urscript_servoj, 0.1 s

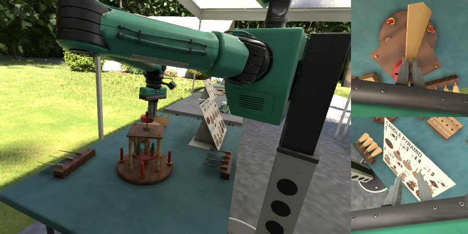R joints 108 109 -92 117 125 -87 -60, 362 -486 427, 20 59 -78, 95 -32 1, 28. L joints 101 59 -110 134 86 -78 -113, 412 238 275, 1 0 -100, 12 99 0, 5. Torso joints 704. Base. Camera -106 807 515, 55 -78 -30, -80 -59 8
servoj([1.8839, 1.9089, -1.6062, 2.0338, 2.1874, -1.5157, -1.0475]) # right
rq_move(189) # right
servoj([1.7592, 1.0241, -1.9189, 2.3342, 1.4991, -1.3680, -1.9649]) # left
rq_move(244) # left
set_torso([0.704])
set_base([0.000, 0.000, 0.0000])

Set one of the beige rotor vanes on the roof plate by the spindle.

servoj([1.7581, 1.0225, -1.9192, 2.3334, 1.4987, -1.3678, -1.9642]) # left
rq_move(209) # left
set_base([0.000, 0.000, -0.0001])
